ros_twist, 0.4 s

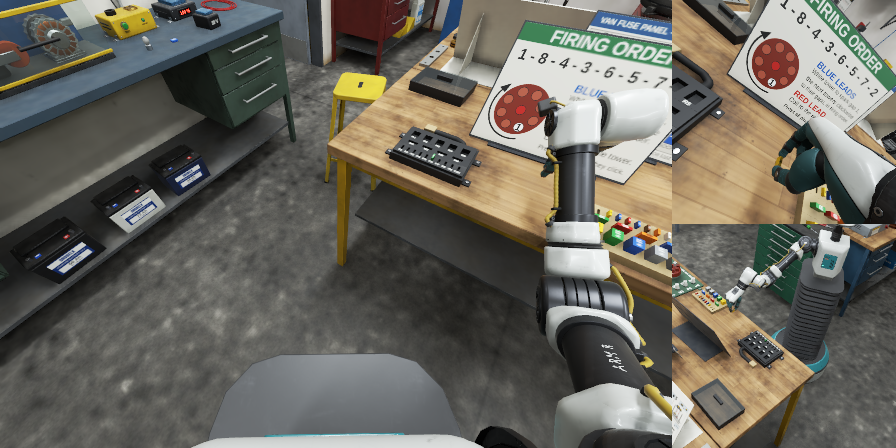R 568 -516 104, 1 -1 -100, 81 -59 2, 6, tips 16 32 124, 15 61 125, 6 45 63, -10 43 56, -22 42 51. Base. Camera 102 -6 531, 59 0 -81, -1 -100 0

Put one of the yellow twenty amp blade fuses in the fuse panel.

twist: {linear: {x: 0.093, y: 0.202, z: 0.018}, angular: {x: -0.02, y: -0.03, z: 0.02}}
gripper: {position: 0.000}
thumb: {thumb_x: 0.000, thumb_y: 0.000, thumb_z: 0.000}
index: {index_x: 0.000, index_y: 0.000, index_z: 0.000}
middle: {middle_x: 0.000, middle_y: 0.000, middle_z: 0.000}
ring: {ring_x: 0.000, ring_y: 0.000, ring_z: 0.000}
little: {little_x: 0.000, little_y: 0.000, little_z: 0.000}
cmd_vel: {linear: {x: 0.000, y: 0.000}, angular: {z: 0.000}}
